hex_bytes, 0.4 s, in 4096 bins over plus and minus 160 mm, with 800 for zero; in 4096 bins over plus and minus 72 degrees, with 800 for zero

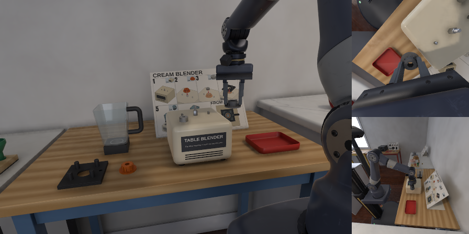R 185 158 664, 0 100 0, -96 0 26, 36. Camera 335, -2 29 96, 100 5 0

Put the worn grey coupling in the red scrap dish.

6B647EADC801808897FFB
